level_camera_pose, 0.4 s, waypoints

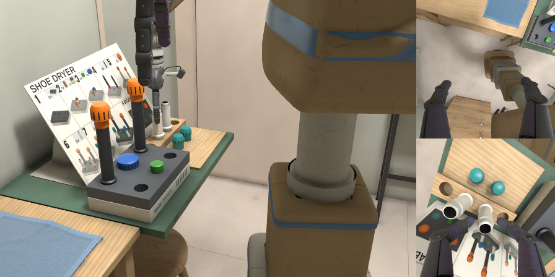R -153 560 1257, 0 100 0, 10 0 -99, 41, tips 0 -29 146, 0 28 147. L -65 164 552, 0 100 0, 6 0 100, 126, tips 0 75 146, 0 -74 147. Base. Camera 666, 0 45 89, 100 1 0
R462640564500600500510500401041t500500500i500500500 L484541388500600500506500600126t500500500i500500500 B500500500

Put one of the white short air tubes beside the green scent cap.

R462640564500600500510500401029t500506500i500494500
